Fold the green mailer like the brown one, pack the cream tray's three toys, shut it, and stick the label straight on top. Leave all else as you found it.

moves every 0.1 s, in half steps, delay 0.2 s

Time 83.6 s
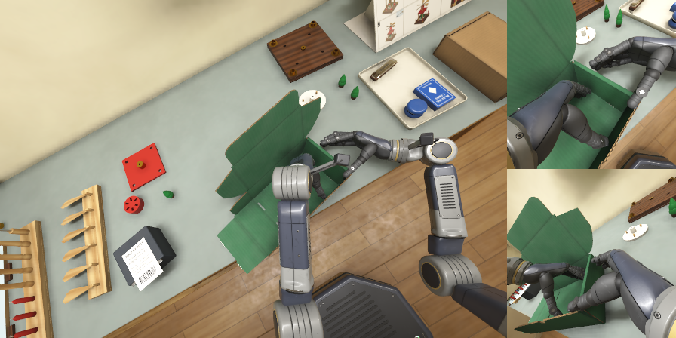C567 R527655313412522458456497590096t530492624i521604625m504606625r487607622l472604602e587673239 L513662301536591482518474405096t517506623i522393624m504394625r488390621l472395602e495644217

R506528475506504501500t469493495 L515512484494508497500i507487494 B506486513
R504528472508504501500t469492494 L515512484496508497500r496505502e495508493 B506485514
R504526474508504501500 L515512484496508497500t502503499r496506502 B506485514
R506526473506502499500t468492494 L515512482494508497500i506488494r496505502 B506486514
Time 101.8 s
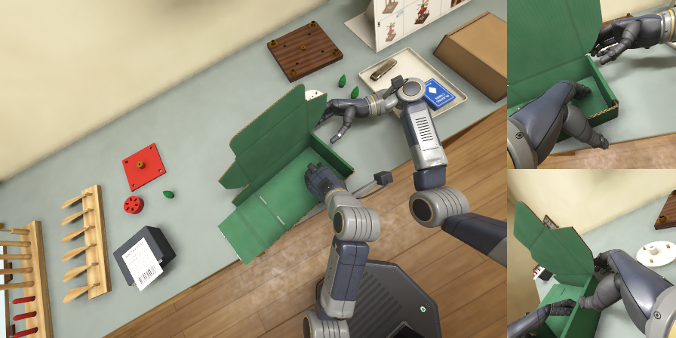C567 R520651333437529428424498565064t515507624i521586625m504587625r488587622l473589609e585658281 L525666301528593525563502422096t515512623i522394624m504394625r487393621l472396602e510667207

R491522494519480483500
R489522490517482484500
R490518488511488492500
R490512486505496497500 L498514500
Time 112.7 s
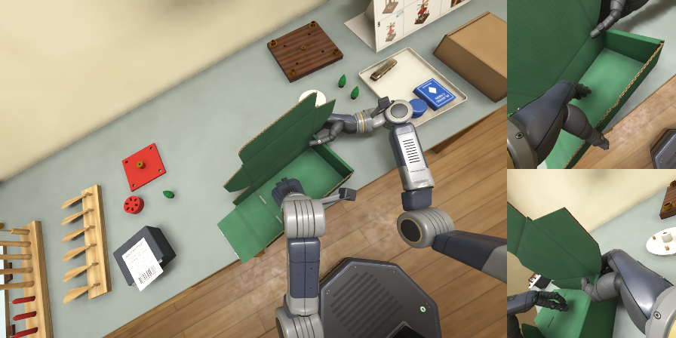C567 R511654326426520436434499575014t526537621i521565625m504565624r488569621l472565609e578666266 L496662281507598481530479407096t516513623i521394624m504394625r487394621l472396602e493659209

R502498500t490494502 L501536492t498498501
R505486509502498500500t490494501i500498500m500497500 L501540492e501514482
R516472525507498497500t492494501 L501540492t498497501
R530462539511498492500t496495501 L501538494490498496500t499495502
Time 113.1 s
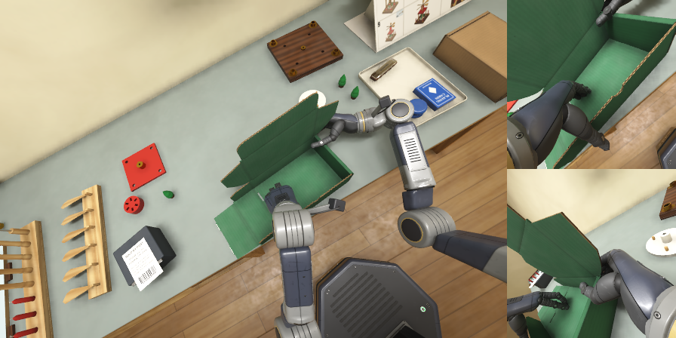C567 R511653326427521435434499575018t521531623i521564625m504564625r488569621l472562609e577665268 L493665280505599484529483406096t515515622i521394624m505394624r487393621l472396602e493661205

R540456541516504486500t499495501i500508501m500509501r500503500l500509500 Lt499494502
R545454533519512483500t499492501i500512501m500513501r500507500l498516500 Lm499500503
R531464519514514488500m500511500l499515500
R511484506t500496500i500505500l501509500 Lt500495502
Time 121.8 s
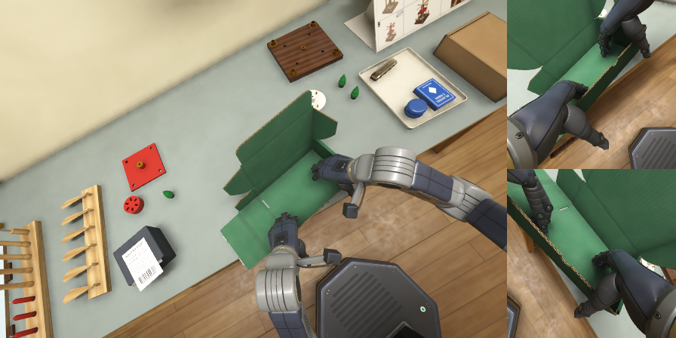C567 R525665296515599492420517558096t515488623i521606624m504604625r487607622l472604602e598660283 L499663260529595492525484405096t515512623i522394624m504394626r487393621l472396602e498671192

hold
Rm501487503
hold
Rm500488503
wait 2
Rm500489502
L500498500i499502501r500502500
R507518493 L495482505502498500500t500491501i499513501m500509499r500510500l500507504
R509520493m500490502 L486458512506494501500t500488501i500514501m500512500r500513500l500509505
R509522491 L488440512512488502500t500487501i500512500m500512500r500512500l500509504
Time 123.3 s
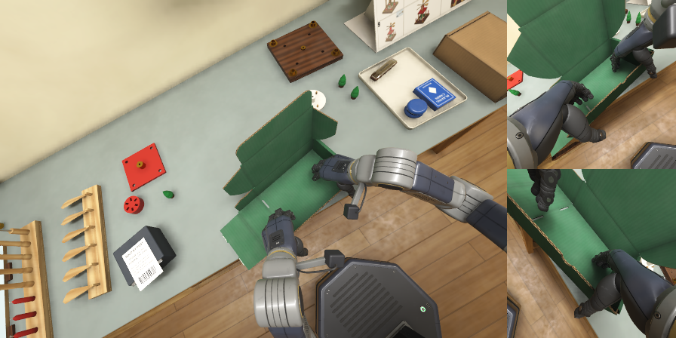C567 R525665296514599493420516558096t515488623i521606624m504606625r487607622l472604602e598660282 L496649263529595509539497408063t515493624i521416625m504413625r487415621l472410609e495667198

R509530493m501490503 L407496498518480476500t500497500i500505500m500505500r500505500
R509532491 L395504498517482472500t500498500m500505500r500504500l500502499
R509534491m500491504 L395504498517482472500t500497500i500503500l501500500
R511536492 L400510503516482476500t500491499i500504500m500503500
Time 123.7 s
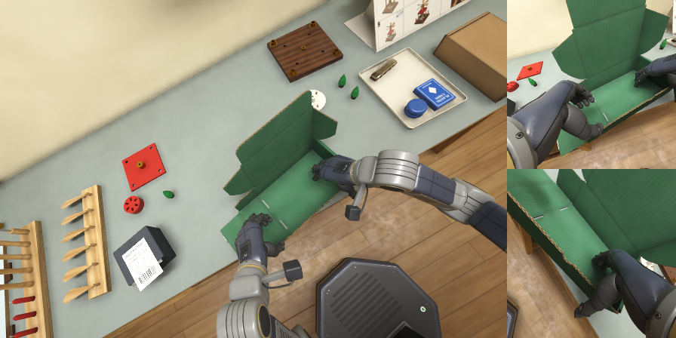C567 R526666296513599494420514558096t515488623i521606624m504606624r487607622l472604602e599661281 L477646263542587527553501415046t515485624i521424625m504423625r487423621l472422609e493668194

R511536492 L405518513513484480500t500497500i500501500m500501500
Rm500491505 L420530530508490485500t500491498i500505499m500503499
L440542547t499503500i500499500m500499500l499500500
L459548556502498500500i500498500m500499500
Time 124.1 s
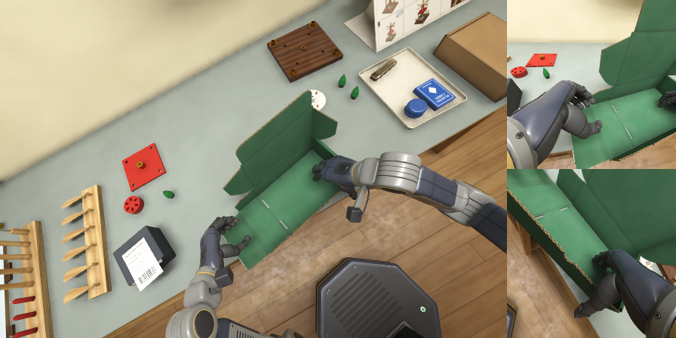C567 R526666296512599495420513558096t515488623i521606624m504606624r487607622l472604602e600662281 L457650266551576540562500422037t515479624i521427625m504426625r487424621l473422609e490667193

L470548562t500505501
L501534559
L539512551
L561500522500498502500
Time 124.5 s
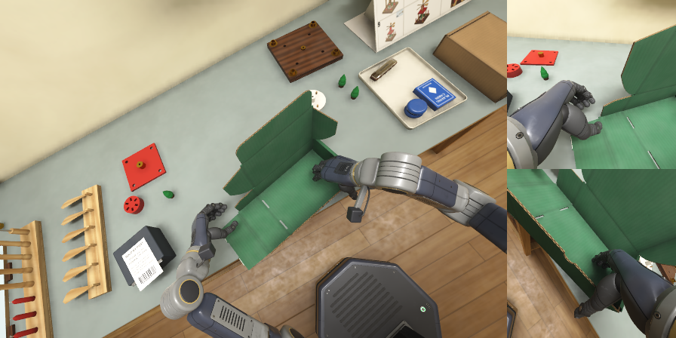C567 R526666296512599495419513558096t515488623i521606624m504606625r487607622l472604602e600662281 L450659278552575542563500422041t515481624i521425625m504425625r487424621l472422609e489665196

L566498482502496502500
Rm500492505 L566502466503490509500
L573504475504482515500
L578504494503478519500
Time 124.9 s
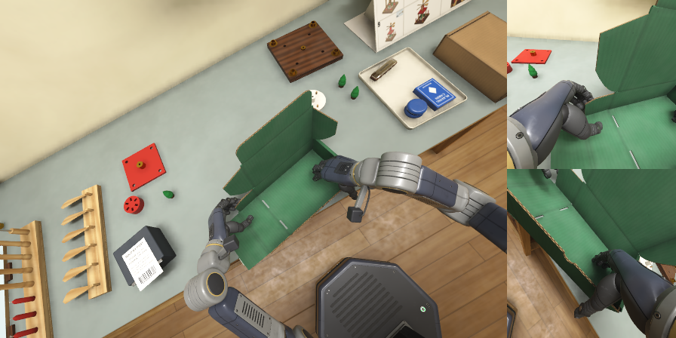C567 R526666296512599495419512558096t515488623i521606624m504606625r487607622l472604602e600662281 L463659277547576545566503425042t515481624i521424625m504425625r487424621l472422609e498671192

L571504511503474521500
L562504528503472523500i501502500
L553506539504474525500
Rm500491503 L543506547504474525500
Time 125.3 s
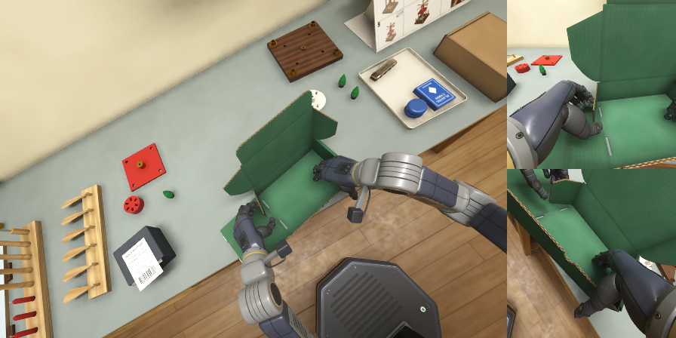C567 R526665296512599495419512558096t515488623i521606624m504607626r487607622l472604602e600662281 L476659277528580553577515438042t515481624i521424625m504425625r487424621l472422609e508677185

L534504554502474525500
L521504558502474525500
L509504560502474527500i500500501
L503498543501482518500
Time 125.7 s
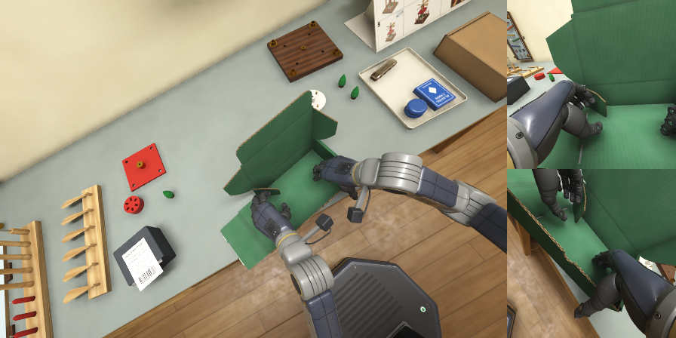C567 R526665296512599495419512558096t515488623i521606624m504607625r487607622l472604602e600662281 L484660287501581558583532455041t515482624i521426625m504425625r487424621l472422609e514678185

L501488516
L504464490501506496500i500496500
L507432471498516488500
L502430452497524479500i500497500
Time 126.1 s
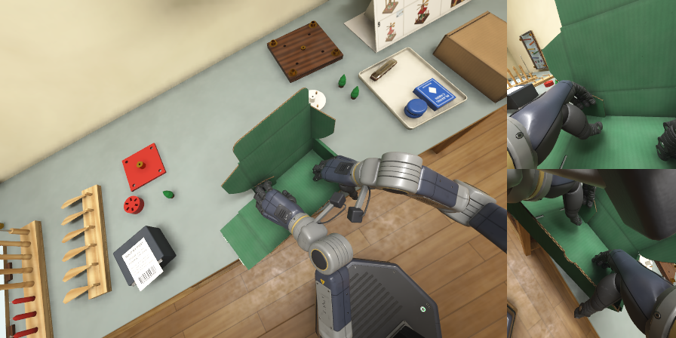C567 R526666296511599495419512558096t515488623i521606624m504607625r487607622l472604602e600662281 L485656293488580559584540463040t515482624i521427626m504425625r487424621l472422609e514676191

L494450438497526477500i500499500
L487474431498528475500
Rm499492503 L481492428496528475500i500501500
L477500426496528475500
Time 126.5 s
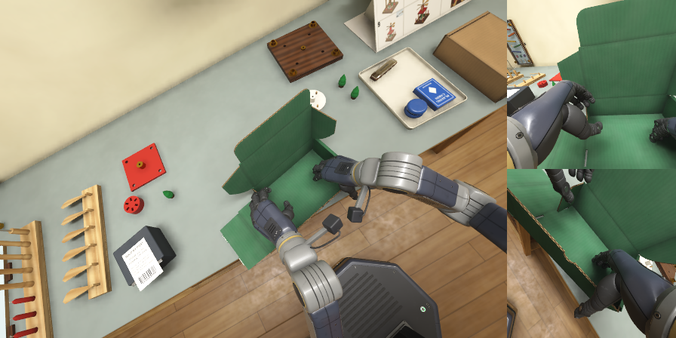C567 R526666296511599495419512558096t515488623i521606624m504607625r487607622l472604602e600662281 L485645280513581558581525447042t515482624i521424626m504425625r487424621l472422609e510675192

L477502426498528475500
L480516432497526477500
Rm499491504 L484538445497522481500
R509536493 L487556466498514488500
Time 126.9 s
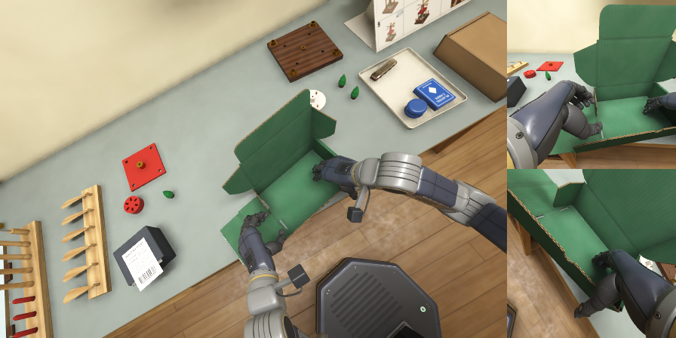C567 R526666296512599495419513558096t515488623i521606624m504607624r487607622l472604602e600662281 L481646263538577551571511431041t515482624i521425626m504425625r487424621l472422609e507676188

L490570488
L481558515496506497500
Rm500491505 L465532545493508495500t499500500
L463512565491508494500
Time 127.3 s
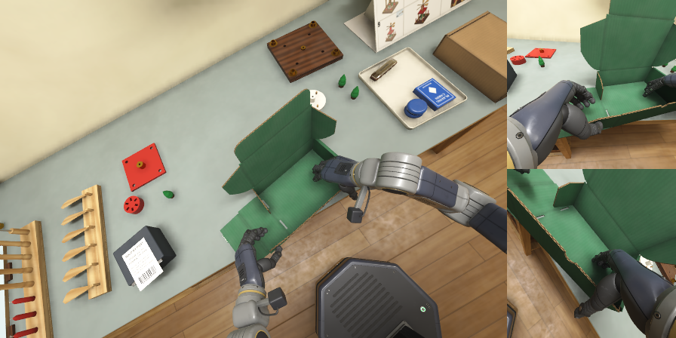C567 R526666296512599495419513558096t515488623i521606624m503607625r487607622l472604602e600662281 L478658259547575546566505425042t516482624i521425626m504425625r487424621l472422609e511679181

L480506576t499498500
L504502576498502500500
L529500571t500497500
Rm501491504 L548500556496500499500
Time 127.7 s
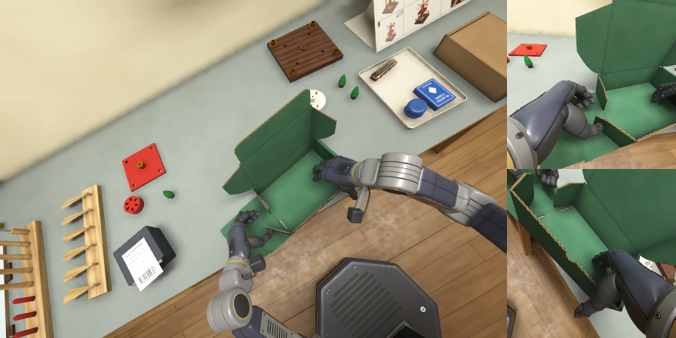C567 R526665296512599495419512558096t515488623i521606624m504607625r487607622l472604602e600662281 L474660274551576541562500422043t514483625i521425626m504425625r487424621l472422609e504674191

L564500540490504500500t501497500
L567502523486510500500i500499500
L562502508484512498500t502499500
L542494501486508498500
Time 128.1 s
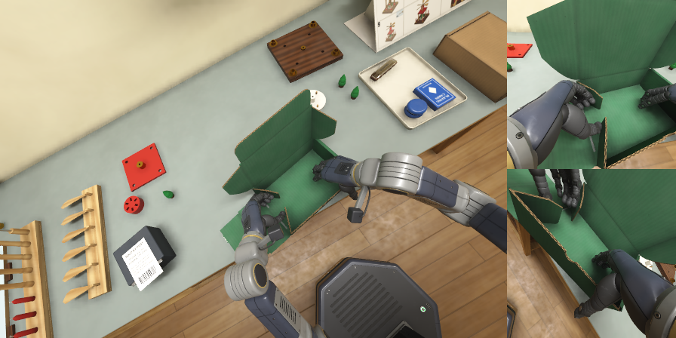C567 R526665296512599495419512558096t515488623i521606624m504607625r487607622l472604602e600662281 L487660282553578534559495419040t514480624i521425626m504425625r487424621l472422609e505672195

L516480501492504499500
L494452501t501501500
L484420499t501502500e459462540
L486430500
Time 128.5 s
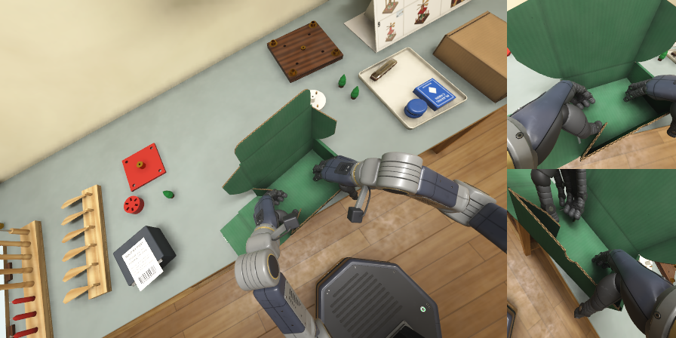C567 R526665296511599495419512558096t515488623i521606624m504607625r487607622l472604602e600662281 L492655282555579526556489418039t515479624i521425626m504425625r487424621l472422609e503669200

L492470501t500502500
Rm499490503 Lt499501500
L500500502
hold
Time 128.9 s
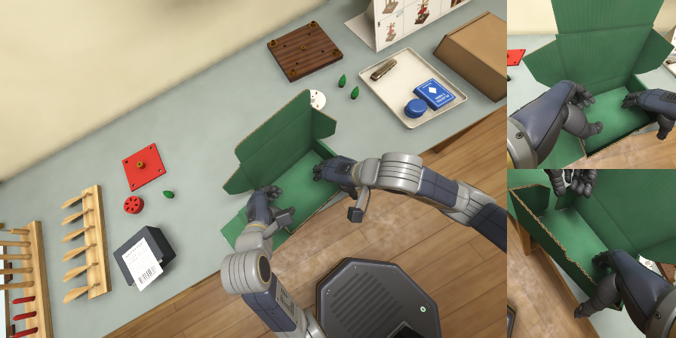C567 R526666296511599495419512558096t515488623i521606624m504607625r487607622l472604602e600662281 L490645282555579526556489418042t516482624i521425626m504425625r487424621l472422609e498664205

Rm499491504
hold
hold
hold
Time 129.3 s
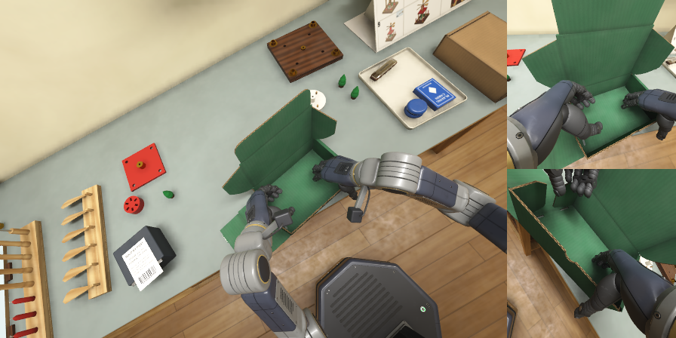C567 R526666296512599495419512558096t515488623i521606624m504607625r487607622l472604602e600662281 L490645282555579526556489418042t515482624i521425626m504425625r487424621l472422609e498664205

hold
hold
Rm500491505
hold
hold
L500502502
hold
hold
hold
Rm500490504
hold
hold
hold
hold
hold
Rm500490503
hold
hold
hold
hold
hold
Rm500491504
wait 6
Rm500491505
hold
hold
hold
hold
hold
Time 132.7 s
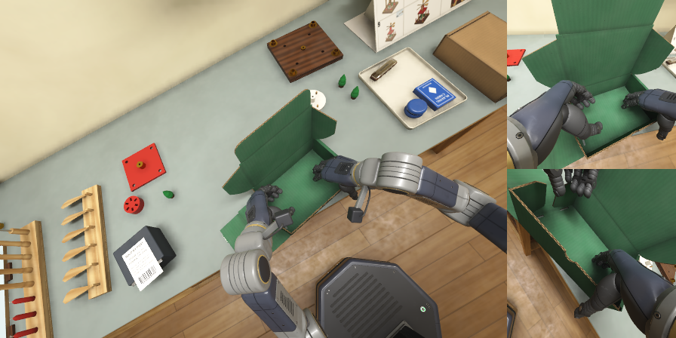C567 R526665296511599495419512558096t515488623i521606624m504607626r487607622l472604602e600662281 L490645282555579526556489418042t515482624i521425626m504425625r487424621l472422609e498664205

hold
Rm499491504 L473502467506496501500
L444502432514490500500
L433502421516488501500
L440508428514490502500
L461534453508492501500
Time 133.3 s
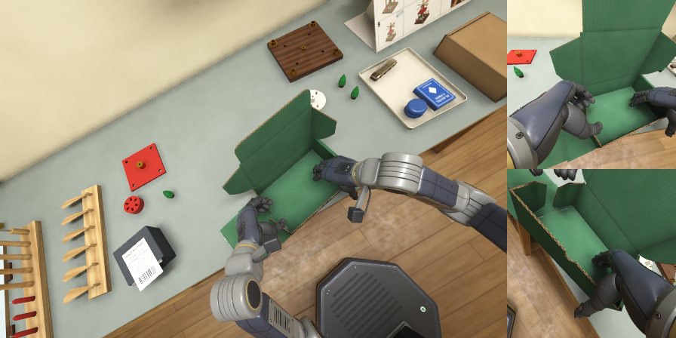C567 R526665296511599495419512558096t515488623i521606624m504607626r487607622l472604602e600662281 L480645270553577536561496421042t515482624i521425626m504425625r487424621l472422609e498669197

Rm500490503 L483558481504496501500
L497566506
L504560525
L511536548
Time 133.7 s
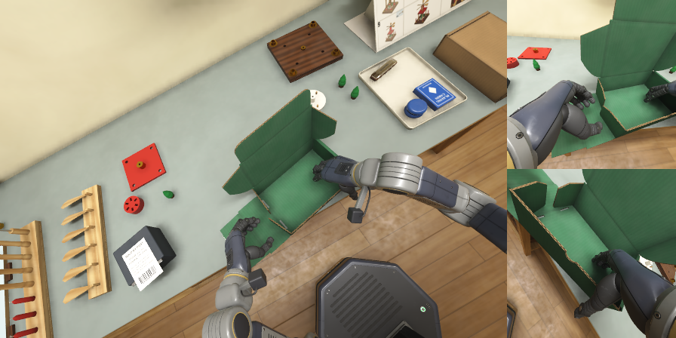C567 R526666296512599495419512558096t515488623i521606624m504607625r487607622l472604602e600662281 L475654264551575542564500423042t515482624i521425626m504425625r487424621l472422609e502674190

L514512565
L531500564498500500500
L546498554496502499500
Rm500491504 L559500538492506501500
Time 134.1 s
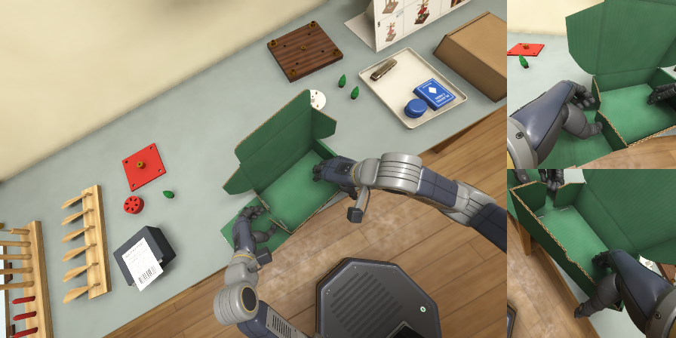C567 R526666296512599495419512558096t515488623i521606624m504606625r487607622l472604602e600662281 L478660276551576541563499423042t515482624i521425626m504425625r487424621l472422609e505674190

L563502522488508500500
L560502507486510498500
L547500497486510498500t501500500
Rm500491504 L525486496
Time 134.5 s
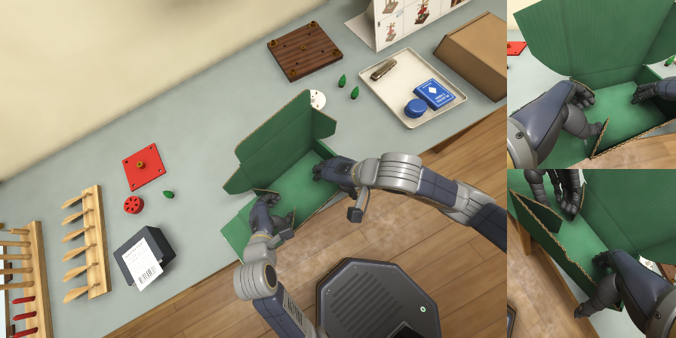C567 R526666296512599495419512558096t515488623i521606624m504606625r487607622l472604602e600662281 L491660281553578532559492419041t514481624i521425626m504425625r487424621l472422609e506673194

L502466500496502499500
L488438502
L481420503t501501500
L485446504
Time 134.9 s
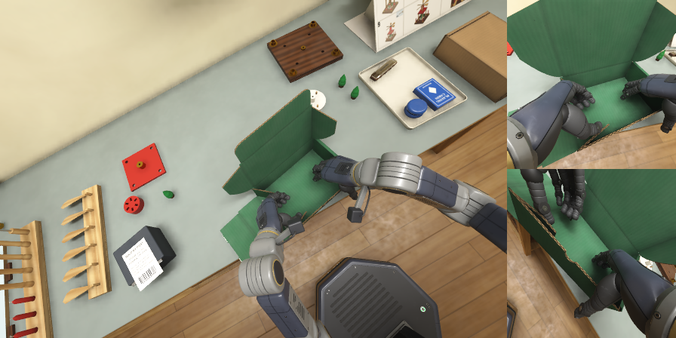C567 R526666296512599495419512558096t515488623i521606624m504607625r487607622l472604602e600662281 L493652280555579527556489418041t515481624i521425626m504425625r487424621l472422609e502669200

hold
Rm500491505 L500500502t499500500
hold
hold
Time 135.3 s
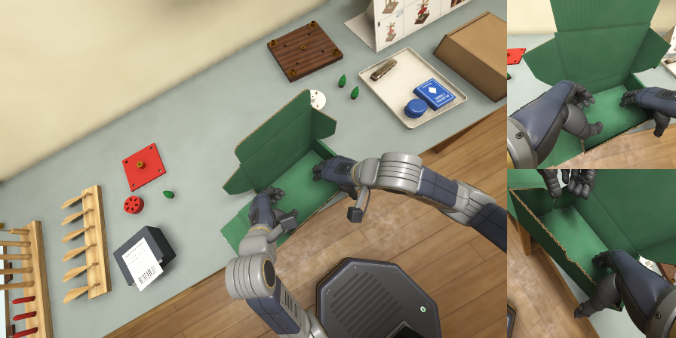C567 R526666296512599495419512558096t515488623i521606624m504607625r487607622l472604602e600662281 L492645280555579527556489418042t516482624i521425626m504425625r487424621l472422609e499665204

hold
L499504504
hold
L499504504
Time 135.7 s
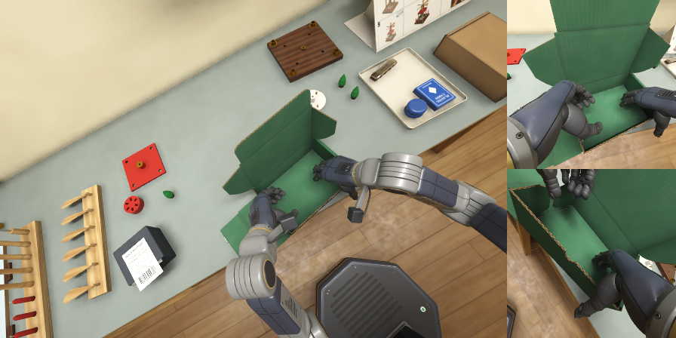C567 R526665296511599495419512558096t515488623i521606624m504607626r487607622l472604602e600662281 L492645280555579527556489418042t515482624i521425626m504425625r487424621l472422609e499665204

hold
hold
Rm500491503
L497502495502498500500t500505500i500495500m500495500r500495500l500495500
L483508469511490508500t500513500i500487500m500486500r500487500l501490500
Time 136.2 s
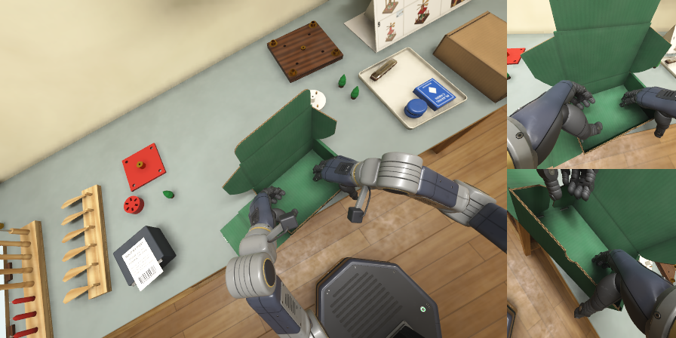C567 R526665296511599495419512558096t515488623i521606624m504607626r487607622l472604602e600662281 L492646281555579527556489418042t515482624i521425626m504425625r487424621l472422609e499665204

L469514442520482517500t500521500i500479500m500479500r500481501l500481497
L464516432521478520500t500525499i500476499m500475500r500477500l500479493
L466518434521478520500t500519498i500483498m500482500
L465520438521478520500r500490499l500493496
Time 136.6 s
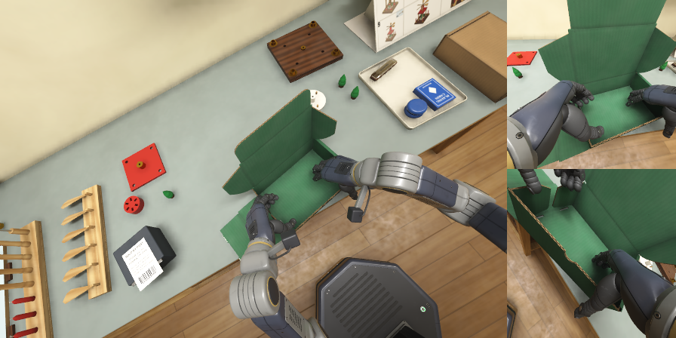C567 R526666296511599495419512558096t515488623i521606624m504606625r487607622l472604602e600662281 L486648272545580540564502424075t515498625i521407626m504408625r487408622l472406608e504673193

L463520440522478518500r500495500
L463520441522480518500i500497499r500497500
L462522443521480520500
L466526448521478520500
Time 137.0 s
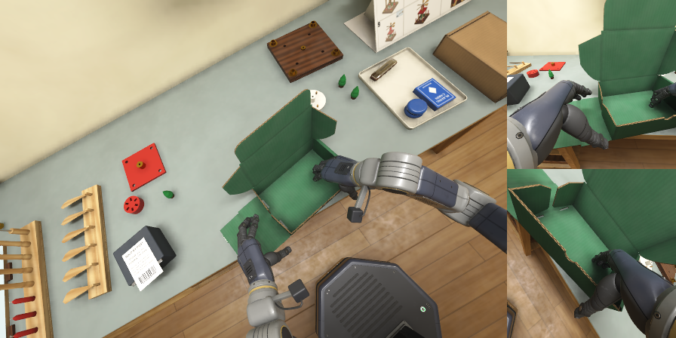C567 R526666296512599495419512558096t515488623i521606624m504607625r487607622l472604602e600662281 L478651259525577559574524438096t515512623i521398626m504394625r487394622l473398604e518681173

L467530452521478520500
L472536461523478520500
L476542470524478518500
L483552477524478518500
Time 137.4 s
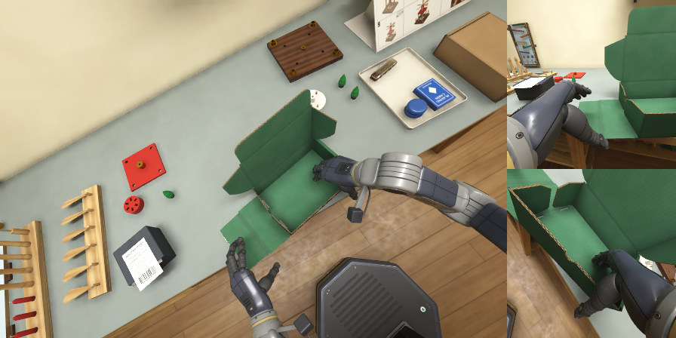C567 R526666296512599495419513558096t515488623i521606624m504607625r487607622l472604602e600662281 L470656249506569572578542453096t515512623i521396625m504394625r487393622l473398604e531681158

Rm500490504 L487556482524478518500
L483558489522478518500
Rm500490505 L476552500518480517500
Rm500489505 L466530523511488510500
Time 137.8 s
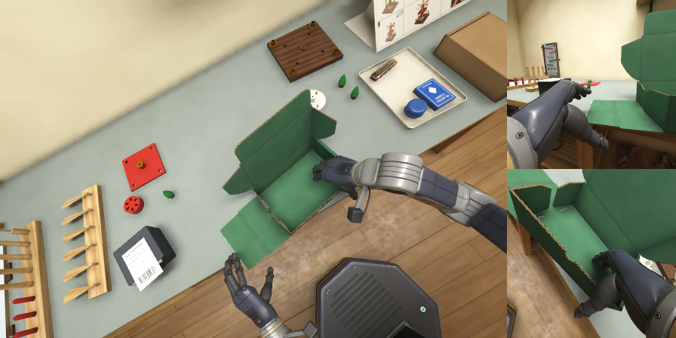C567 R526666296512599495419513558096t515488623i521606624m504607625r487607622l472604602e600662281 L466666243485555582576559475096t515512623i521396625m504394625r487393622l472398604e545674140

L459500542504498501500
Rm500489504 L462468539502506486500
L470446524502512474500
Rm500489504 L477438517503516470500
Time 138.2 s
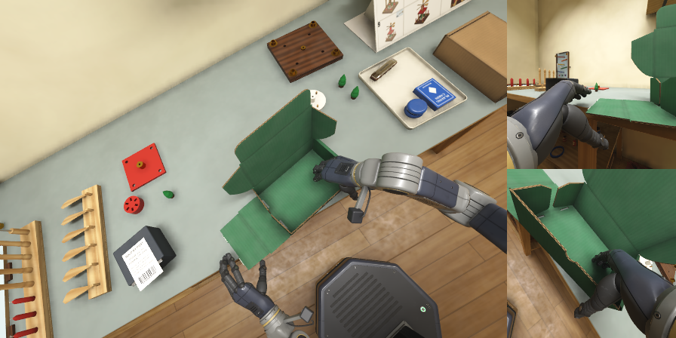C567 R526665296512599495419512558096t515488623i521606624m504607626r487607622l472604602e600662281 L458671248475546585575565487096t515512623i521396625m504394625r487393622l472398604e539677145

L485442518501518470500
L494454523500520472500t501498501
L504464529500524472500
Rm500489503 L509470534500526472500
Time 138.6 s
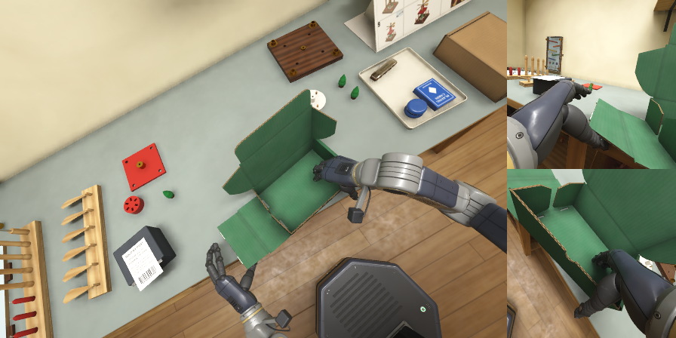C567 R526665296511599495419512558096t515488623i521606624m504607626r487607622l472604602e600662281 L454658252497548588585548478096t514514622i521396625m504394625r487393622l472398603e531681159

L509472536500524474500
L508478540500526476500
L508484542500528476500t502498501
L505488543499528478500
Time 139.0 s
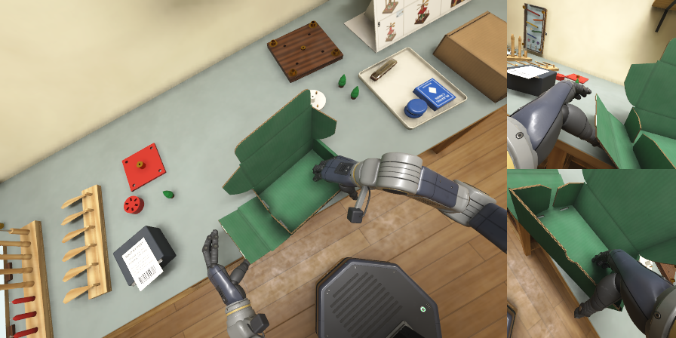C567 R526666296512599495419512558096t515488623i521606624m504607625r487607622l472604602e600662281 L456652258520545587587532463096t514513623i521396625m504394625r487393622l472398603e523681167

L505492545497528479500t503498501
L503494543497530481500t503498501
L504496539497532483500
L503498533496532485500t503498501
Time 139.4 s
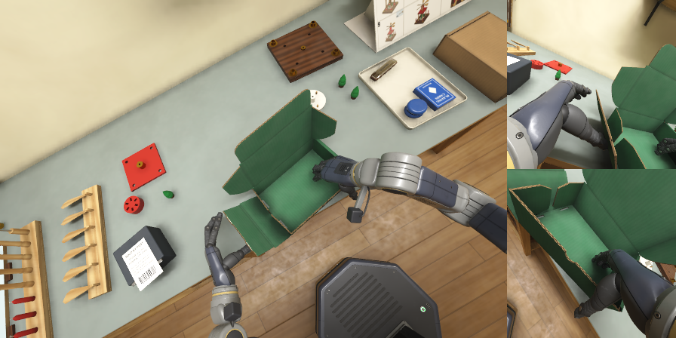C567 R526666296512599495419512558096t515488623i521606624m504606625r487607622l472604602e600662281 L459649266546540579581517444096t514513623i521396625m504394625r487393622l472398603e511679178

L502498529496532487500
L504496527494532487500
Rm500490504 L510494528494530489500
L521490532497518493500
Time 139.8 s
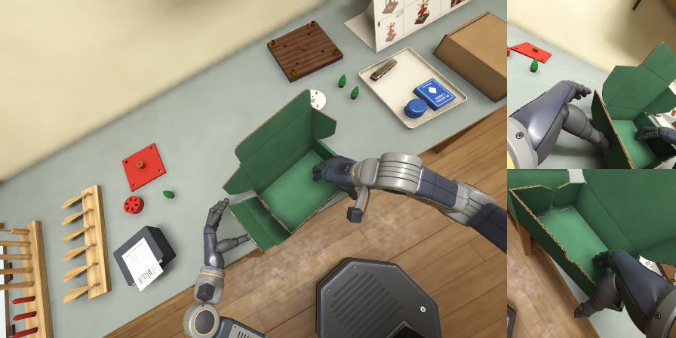C567 R526666296512599495419512558096t515488623i521606624m504606625r487607622l472604602e600662281 L460648273569535564566506425096t515512623i521396625m504394625r487393622l472397603e499673187

L531488535500502498500
L528490539502486502500
Rm501490505 L524492542504476503500
L519494544506472503500t500498501
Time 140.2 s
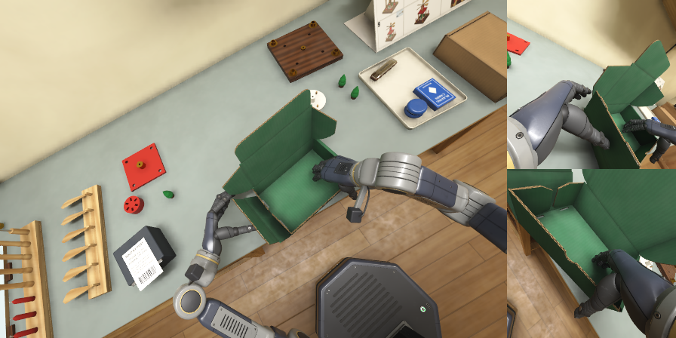C567 R526666296512599495419512558096t515488623i521606624m504606625r487607622l472604602e600662281 L465645280578532554556501417096t517512623i521396625m504394625r487393622l472397603e496670193

L516496543507468505500
L510506542507466505500t499498501
Rm500490504 L509518536507466505500
L514532527506474501500
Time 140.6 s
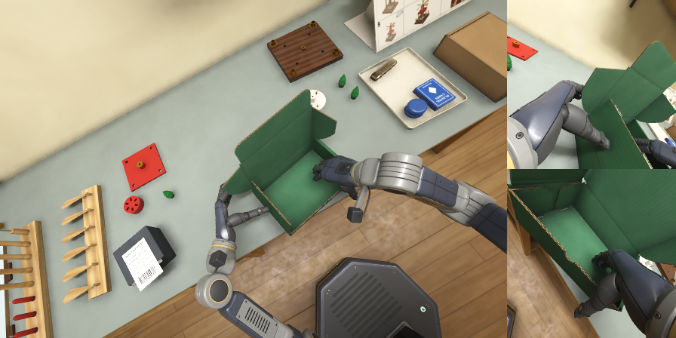C567 R526665296512599495420512558096t515488623i521606624m504607626r487607622l472604602e600662281 L468644289563532571573507432096t516514622i521396625m504394625r487393622l472397603e504674191

L518542515505486495500t498493502
L517538505508502489500
L516532501508512487500t496496501
L508532499503510492500t495499500
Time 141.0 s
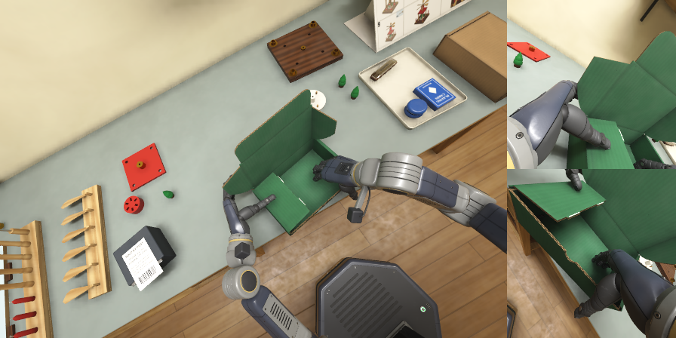C567 R526665296511599495420512558096t515488623i521606624m504607626r487607622l472604602e600662281 L471649293553527580582509443096t519511623i521396625m504394625r487393622l472397603e510677186

L502534500500504498500t494501499
L500526500t493504499
Rm500490503 Lt489505498
Rm500489503 Lt486506497
